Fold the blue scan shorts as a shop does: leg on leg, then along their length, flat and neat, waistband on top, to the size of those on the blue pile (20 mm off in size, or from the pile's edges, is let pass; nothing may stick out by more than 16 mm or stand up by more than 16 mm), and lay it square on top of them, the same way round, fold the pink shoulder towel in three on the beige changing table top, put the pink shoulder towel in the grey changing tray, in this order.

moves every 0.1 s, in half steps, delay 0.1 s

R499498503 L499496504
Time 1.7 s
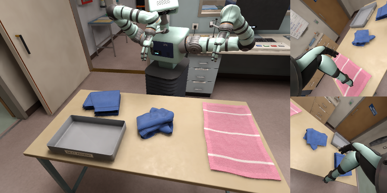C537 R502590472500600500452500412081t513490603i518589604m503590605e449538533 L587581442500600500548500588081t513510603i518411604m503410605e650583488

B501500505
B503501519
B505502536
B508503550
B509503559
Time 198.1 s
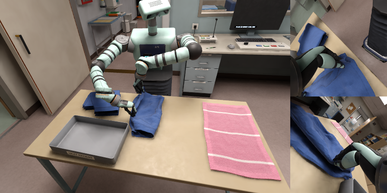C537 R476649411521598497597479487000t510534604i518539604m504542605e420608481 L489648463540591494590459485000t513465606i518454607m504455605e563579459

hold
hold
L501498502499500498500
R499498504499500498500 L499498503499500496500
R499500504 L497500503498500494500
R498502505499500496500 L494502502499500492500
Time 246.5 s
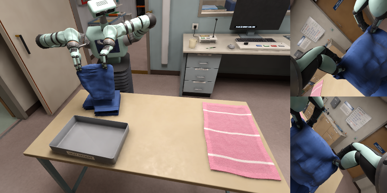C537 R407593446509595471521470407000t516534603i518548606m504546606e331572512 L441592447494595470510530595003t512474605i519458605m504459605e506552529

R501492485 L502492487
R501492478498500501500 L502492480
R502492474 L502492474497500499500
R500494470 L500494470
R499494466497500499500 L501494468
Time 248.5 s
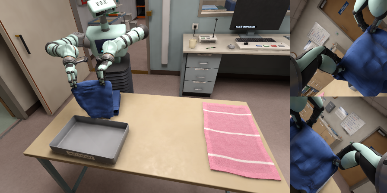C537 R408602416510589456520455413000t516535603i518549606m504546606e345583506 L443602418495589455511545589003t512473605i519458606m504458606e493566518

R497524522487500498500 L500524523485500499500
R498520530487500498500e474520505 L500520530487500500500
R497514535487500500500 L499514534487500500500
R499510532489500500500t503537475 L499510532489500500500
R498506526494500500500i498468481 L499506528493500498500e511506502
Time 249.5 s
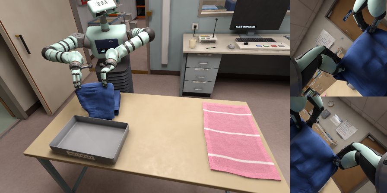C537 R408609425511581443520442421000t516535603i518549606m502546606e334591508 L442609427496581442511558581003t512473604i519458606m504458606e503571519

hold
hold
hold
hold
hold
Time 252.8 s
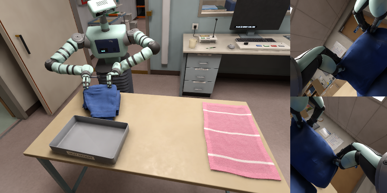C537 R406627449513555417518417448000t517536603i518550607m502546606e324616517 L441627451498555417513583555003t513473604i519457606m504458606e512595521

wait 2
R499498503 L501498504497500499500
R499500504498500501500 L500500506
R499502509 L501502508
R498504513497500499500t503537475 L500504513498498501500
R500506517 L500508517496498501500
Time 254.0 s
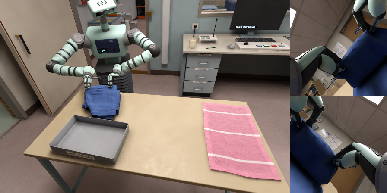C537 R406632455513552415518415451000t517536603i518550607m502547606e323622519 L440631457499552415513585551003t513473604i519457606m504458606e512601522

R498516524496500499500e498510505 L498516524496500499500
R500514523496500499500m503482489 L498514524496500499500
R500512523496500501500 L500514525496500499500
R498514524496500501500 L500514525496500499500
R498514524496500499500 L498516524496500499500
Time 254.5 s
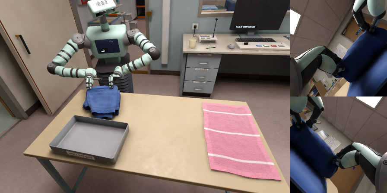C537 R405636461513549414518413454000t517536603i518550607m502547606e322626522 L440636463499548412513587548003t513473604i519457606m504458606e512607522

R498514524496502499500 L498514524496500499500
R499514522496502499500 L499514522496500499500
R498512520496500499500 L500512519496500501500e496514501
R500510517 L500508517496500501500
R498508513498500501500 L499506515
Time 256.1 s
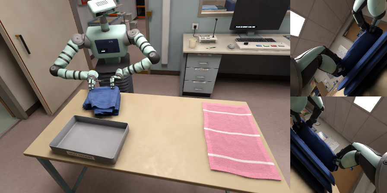C537 R405643469513544411518411458000t517536603i518550607m502547607e321633526 L439643471499544410513589543003t513473604i519457606m504458606e512615524

R500504517497500499500e501502504 L500504517
R499504515e501502502 L500504517498500501500
R500502511 L500502513
R499500509 L501500508
L499498504
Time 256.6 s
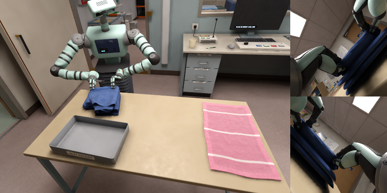C537 R405645472514543411517410460000t517536603i518550607m502547607e321634527 L439645475499543410513590542003t513473604i519457606m504458606e512618525

hold
hold
Rt503536475m503483490 Lt506457474i494531479m501517489
Rt501525485i498475487m502490493 Lt504467483i497521488m500508493
Rt497501498i499496497m502504498 Lt501491497i499500498m500492499
Rt496483501i500511498m501514498 Lt500509500i499483500m501484499
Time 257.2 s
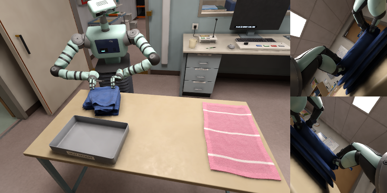C537 R405645473513543411517410460000t517536603i518550607m502547606e321634527 L439645475499543410513590542003t512472604i518456606m502457606e512618526

Rt496479501i500513498m501515499 Lt500513500i500479499m501482499
Rt496478501i500515499m500514500 Lt500515500i499482498m502484499
Rt499490500i500507500m500506500 Lt500508500i500492499m500493500
Rt500498500i500501500m500501500 Lt500502500i500499500
Li500502501m500501501
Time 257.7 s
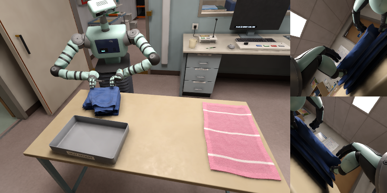C537 R404645473513543411517410460037t512515604i518564605m503564605e321634527 L439645475499543410513590542036t512484604i518435605m504436605e512618526

hold
Rm500499500 Lm500501500
Li500501500
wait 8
L499496504
R500498506 L500496506
R500498513 L500498511
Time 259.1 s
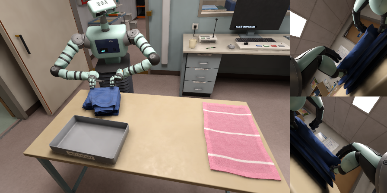C537 R404645473513543411517410460034t513516604i518562605m503562605e321634527 L439645475499543410513590542034t512484604i518438605m503438605e512618526

R499496515 L499496515
R498496520 L499494522
R498496524 L500494525e501502502
R499494528 L498494526
R499492528503502501500 L497494528502500499500
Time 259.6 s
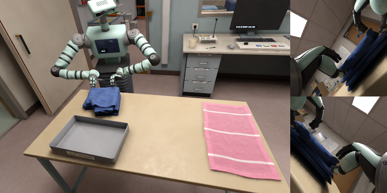C537 R404644478513543411517410460034t513516604i518562605m503562605e320636529 L439644480499543410513590542034t512484604i518438605m503438605e513620527

R499492528504500501500 L499492528504500501500
R500492523504500501500e496500501 L500492523504500501500
R498492520504500501500 L498492520504500499500
R499492515 L499492515504500499500
R500494511 L500494511503500501500
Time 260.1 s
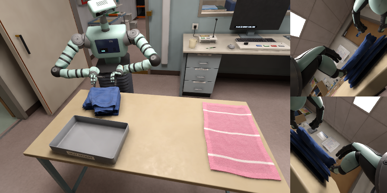C537 R404643484513546412517412456034t513516604i518562605m503562605e319637531 L439643486499546411514588546034t512484604i518438605m503438605e514622528

R501496508502500499500 L499496509
hold
hold
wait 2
R499492503501500502500t500497500i500503500m500503500 L501492502502500499500t500503500i500497500m500497500
R499484503503502501500 L501484502504500501500
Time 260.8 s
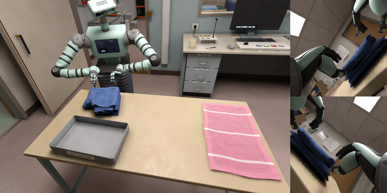C537 R404643485513547413517412455034t513516604i518562605m503562605e319638532 L438643487499547412513588546034t512484604i518438605m503438605e514622529

R497476503508502499500 L503476501509498501500e502484495
R494466502513502500500 L504466499511496502500e504480494
R493456498517504500500 L506456498516496503500e507478495
R492448496519506500500 L508448497520496504500e509474497
R494446494522506501500 L509448495523494505500e509474497
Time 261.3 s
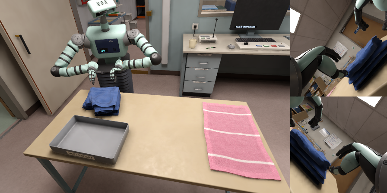C537 R402636485511556418517417446039t513514604i518565605m503565605e319636530 L439636487500556417511583555039t512486604i518435605m503435605e515618528

R494448489525506500500 L512448492525494504500e509470497
R492450482530506500500 L516450484528496503500e514460497
R491454474530504502500 L517454475530496502500e515448495
R489456463532502501500e519472470 L516456467532496501500
R487458456532502501500e516462467 L517458458533496503500
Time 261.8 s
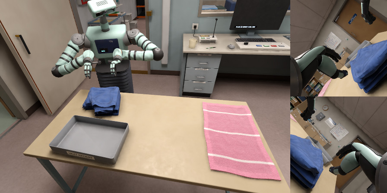C537 R400623481506575434514434426039t513513604i518565605m503565605e325634525 L443623483501575434505566575039t512486604i518435605m503435605e519608527

R487462451532502501500e515460469 L519462451533496503500
R488470447532502501500e515460471 L518468447532496501500
R490478446532502501500e514460474 L516476448530498502500
R491486448532502501500 L514486449531498504500
R492490448530502502500 L513490447530496502500
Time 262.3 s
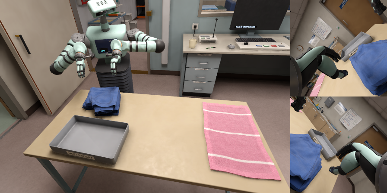C537 R397616467504592461513461409039t513513604i518565605m503565605e329623517 L448616470501592461501539592039t512486604i518435605m503435605e520593526

R494492447528502503500 L511494447528498501500
R498494446527502503500 L507496447528498501500
R500496445527502503500 L506496443528498501500
R502496446524504502500 L504496446525498500500
R504496450522504503500 L504496450523498498500
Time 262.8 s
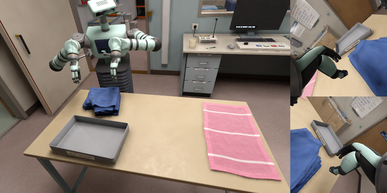C537 R396615452501599489512489401039t513513604i518565605m503565605e337613510 L451615455500599489499511599039t512486604i518435605m503435605e513589522

R503498459518502502500 L503496459519498500500
R502498470513500502500 L500498470513498500500
R502498480509500501500 L500498481508498499500
R503496490 L500498489
R501496497501502502500 L501496496500500500500
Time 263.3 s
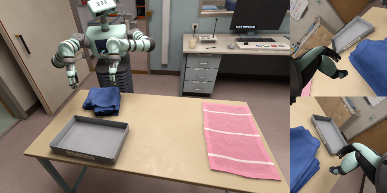C537 R396615441499600507511507401039t513513604i518565605m503565605e346605506 L451615444500600507497493600039t512486604i518435605m503435605e502587517

hold
hold
hold
R500498506t500498500i500501500m500501500 L499500503t500502501i500499500m500499500
R503500514497498499500 L496502499
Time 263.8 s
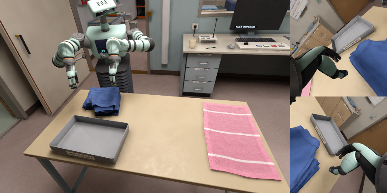C537 R397615440499600507510507401039t513513604i518565605m503565605e347604506 L451615444500600507497493600039t512486604i518435605m503435605e502587516

R506504523 L494506496
R511508532497500499500m500501500 L492510494497500499500i500499500m500499500
R514514540497500499500 L489516493496502499500
R516518547496498499500 L489522491494502500500
R520524550496498499500 L488528489494500500500
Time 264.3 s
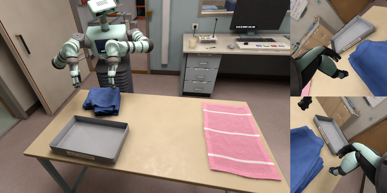C537 R399617447499600504511504401042t512512604i518566605m503567605e344609507 L449618442500600506497494600042t512489605i518434605m503433605e500589516

R519528548496498499500 L488532489494500500500
R518532545496498499500 L488534489494500500500
R514534540496498499500 L490536491494500500500
R511536532495498498500 L494536494493502498500
R511538526496496499500e499542515 L492538496494502500500
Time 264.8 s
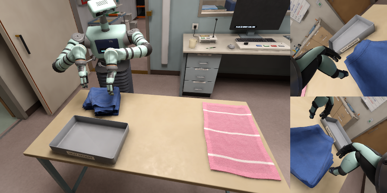C537 R404626459500600499512499401042t512512604i518566605m503567605e341617510 L446628438500600500498500600043t512489605i518433605m503433605e497595515

R509540520497498499500 L493540498
R507542514 L497542499497500499500
R503544509 L500540500497500499500
R503542508 L498538501
R502536506 L499532503
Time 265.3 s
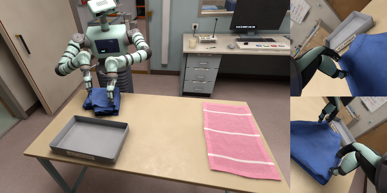C537 R406639463501600497514496401042t512512604i518566605m503567605e340627514 L445640436501600497498503600043t512489605i518433605m503433605e497602515

R501528504498500501500 L499524503
R501518504 L499516503
R501510502 L501508502
R501504502 Lt501499499
Rt500501501
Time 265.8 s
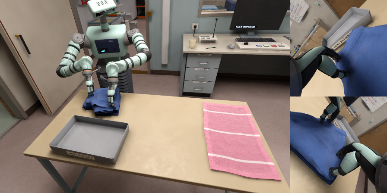C537 R406646464501600496514496401042t512511604i518566605m503567605e339631517 L445647436500600497499503600043t512489605i518433605m503433605e496605515

Ri500501501
hold
hold
R501502502t501500500 L501500502
R501504502 L501502502
R499504503
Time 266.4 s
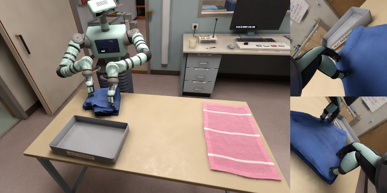C537 R406647464501600496514496401042t513512605i518567606m503567605e339631517 L445647436500600497499503600042t513488604i518433605m503433605e496606515

R499504503 L501500502
R500502500m500499501 L499502503
Lt499499501
R501500502 L501500502
R501502502t500500499i500500499 L501502502
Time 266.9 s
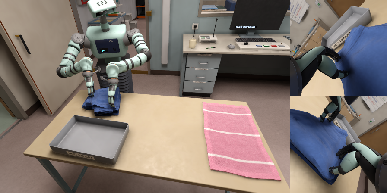C537 R406648463501600496514496401042t513512605i518567606m503567606e339631517 L445648436500600497498503600042t513488604i518433605m503433605e496606515

R501504502
L501500502t500499500
Rt499500500m501500499 L501500502
hold
hold
Ri500500501 Lt500499499
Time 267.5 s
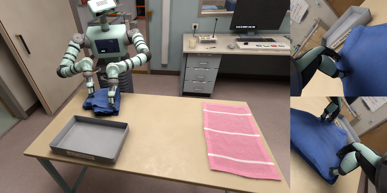C537 R406649464501600496514496401042t513512604i518567605m504567605e339632517 L445648436500600497498503600042t512488605i518433605m503433605e496606516

hold
R498494501i500499501m499500500 L501494502
R498488501 L501488502
R500478500 L501478502
R500468500 L499468503
R501460502 L499460504t501500500
R500456500502498499500 L500456506t500501500
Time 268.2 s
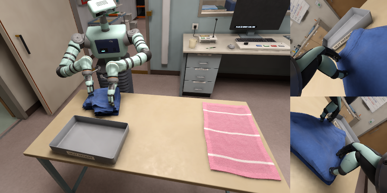C537 R406645463501600496514496401042t512512604i518566606m503567605e339630516 L445645436500600497499503600042t512487604i518433605m503433605e496605515

R499456492 L500458513
R497458484500496500500i500501499 L500460519
R493464468500492500500 L504466535
R490468453500492500500 L504470549
R493476449498492501500 L503478556
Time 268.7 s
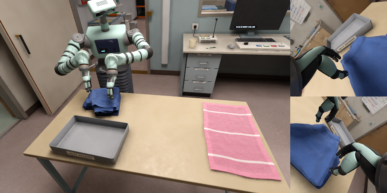C537 R406634459501600497518497402042t512512604i518566605m503567605e341623513 L445634440500600496498504600042t513488604i518433605m503433605e500600516

R499482454498492501500 L502486554
R508490461500492500500 L499492551
R518496466500494500500 L497496546
R526498466498496501500 L496500544
R532502465497496499500 L495504542
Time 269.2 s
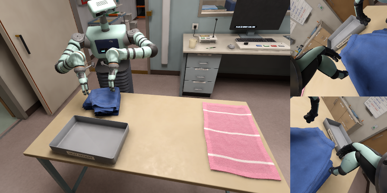C537 R407631446501600498525498403042t512512604i518567605m503567605e346618509 L445631454500600496498504600042t513488604i518433605m503433605e508598519

R538504468497496499500 L494506538
R539504472498496501500 L492508532
R535504477498496501500 L492508526
R530504483 L495508521
R520502491499498498500 L497504516
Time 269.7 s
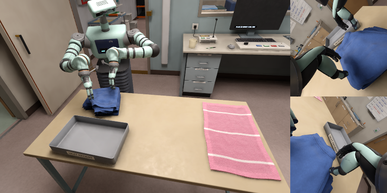C537 R417633437500600497529497404042t512512604i518567605m503567605e357614507 L444634463500600496498504600042t513488604i518433605m503433605e511599520

R511500496 L497502510
hold
R501496502
L499496503
hold
R499498504
R499500503 L499500503
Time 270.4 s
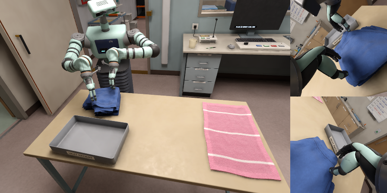C537 R420633435501600497529497404042t512512604i518567605m503567605e360613507 L443635465500600497498503600042t513488604i518433605m503433605e511600521

R499504503 L499504503
R499512503 L499510503
R501518502 L498514505
R500526500 L498520505
R500532500 L498526505
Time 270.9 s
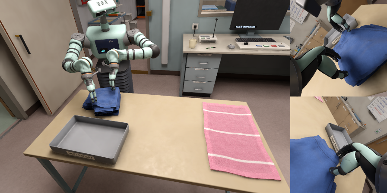C537 R420636434501600497529497404042t512512604i518567605m503567605e360614507 L443638465500600497498503600042t513488604i518433605m503433605e511601521

R500534500501500502500 L497530503
R501534502 L497528503
R499530503 L498522505499500503500
R498522501 L499518504
R499512503 L499512503
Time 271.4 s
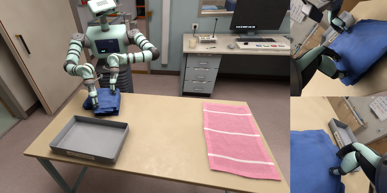C537 R420646434500600498529498404042t512512604i518567605m503567605e361618508 L442646466500600496498504600042t513488604i518433605m503433605e511606522

R499508503 L499506503t500500501
hold
Rt500500501i500499501
hold
Rm501500501
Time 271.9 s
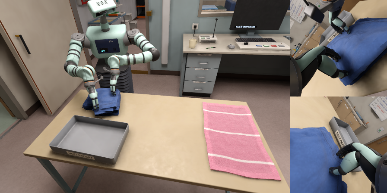C537 R420649434500600498529498404043t513511605i518567606m503567605e361619509 L442648466499600496498504600042t513488605i518433605m503433605e511608522

Rt500501500
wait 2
R499494503 L500496500
R499488503 L500490500i500501500
R498480501t500501499i500501499 L499480503t500501499
R499470503502500499500m499501499 L499470503501500497500
R499458503 L498460501
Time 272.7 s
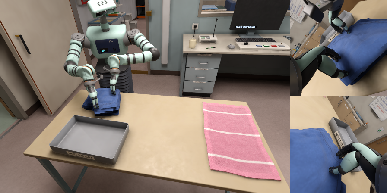C537 R420647434500600498529498404042t513512605i518566606m504567606e361618508 L442646466499600496498504600042t513488605i518433605m503433605e511607522

R499450503t500499500 L498456501
R496448499503496501500m500499500 L492456501500504500500
R492446494505492502500m500499500 L482460504500506500500i500499500
R486448490507492502500 L470464506500506500500
R479454488505492502500 L463470509500506500500
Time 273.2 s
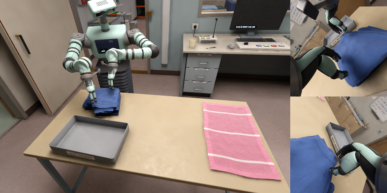C537 R420634433500600501532501405042t513512604i518567605m503567605e363611506 L441636466500600497501503600043t513489604i518434605m503433605e509600520

R479464488504492501500 L463478509500506500500
R482472489504494501500 L465484510
R487478494503496501500 L475488509500502500500
R493486498 L485492505
R496492501
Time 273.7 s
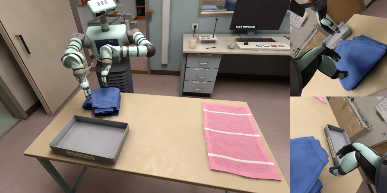C537 R415626429498600505538506408042t513512604i518567605m503567605e364603505 L432631467500600497505503600043t513489604i518433605m503433605e503597517

hold
hold
Rt507491500i500507500m500507500
Rt517480499i499507501m500520500 L499496503
Rt516476497i500512500m500521500
Rt516476493i500511500m500516500
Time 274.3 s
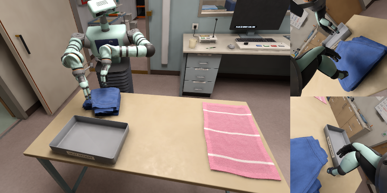C537 R415625429498600505538506408057t519504605i518572605m503574605e364602505 L431630467500600497505503600043t513489604i518433605m503433605e503597517

R499496503500498500500t517481489i501510499
Rt517487490i500508499
R499498504t518494491i500508499
Rt516498492i500507499
Rt517497489i500507498
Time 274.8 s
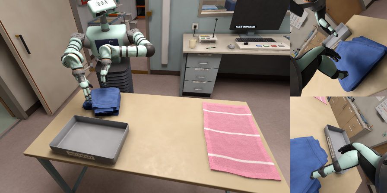C537 R415625429498600505539506408081t547481595i518587604m503590605e365602505 L431630467500600497505503600043t513489604i518433605m503433605e502597517

Rt517496487
Rt517499487
Rt516501486
Rt515501485
R501498504500502500500t514501483 L500498506
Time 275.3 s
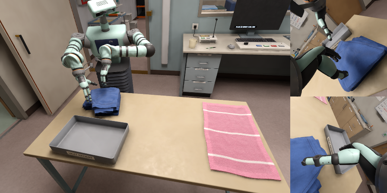C537 R415625429498600505539506408081t573486580i518593603m503590605e365602505 L431630467500600497505503600043t513489604i518433605m503433605e502597517

R503500503500504500500t513503483 L502498512
R508506504500506500500t511503483 L502500518
R511510502503506501500t510505483 L505502526
R517514500503510501500t509506483 L506504536
R522518501503512501500t507507483 L506504542500498500500
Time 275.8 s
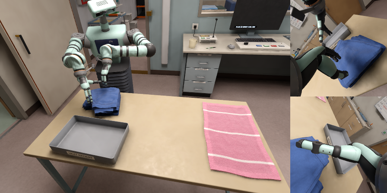C537 R416627428498600507535507407081t593491556i518593603m503590605e367602505 L432631471500600497505503600043t513489604i518433605m503433605e504597517

R524522502503514501500t506507482 L508506548
R526524502503516501500t504505482 L508506552500498500500
R526522502503514501500 L506506549500498500500
R522520503503512501500 L507506544
R518516502502512499500t501501497 L505506539500498500500
